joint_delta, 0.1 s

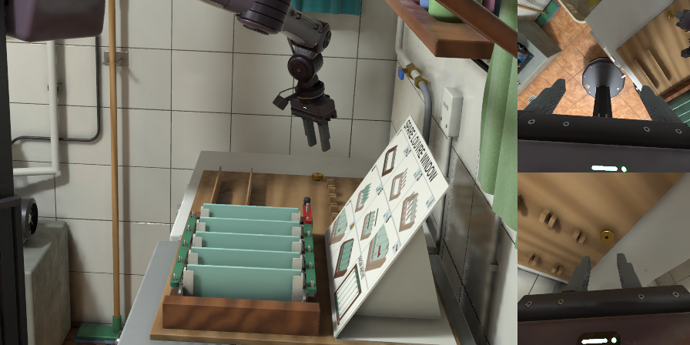R joints 68 36 -87 62 -57 -19 -66, 632 -259 110, 28 -2 -96, 7 100 0, 38. L joints 135 12 -115 89 -78 44 162, 482 37 479, 0 0 -100, 0 -100 0, 110. Torso joints 916. Base. Camera -783 -1547 669, 65 69 -32, 73 -68 4

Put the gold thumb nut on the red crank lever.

R481472485451549518450500 L500500501501500500501500 B500500500
